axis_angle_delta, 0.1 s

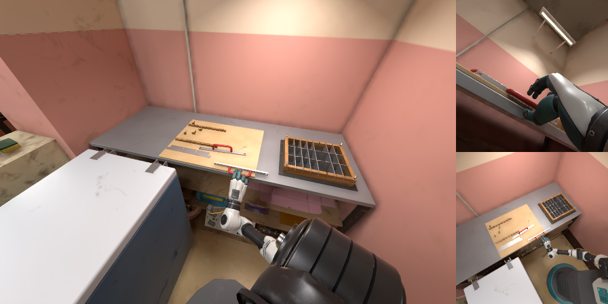R 413 -511 16, 48 -86 -17, 8 -15 98, 32, tips 15 23 125, 24 70 125, 6 70 126, -10 40 66, -21 39 59. Base. Head -45 38. Camera 65 -66 630, 53 -56 -64, -71 -70 2

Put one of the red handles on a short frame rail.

position: 0.1 -0.1 0.0; rotation: 0.96 0.25 -0.12 0.1; gripper: 3.2; thumb: 0.0 0.0 0.0; index: -0.1 0.0 0.1; middle: 0.0 0.0 0.0; ring: 0.0 0.1 -0.1; little: -0.1 0.0 0.0
base: 0.0 0.0 0.0
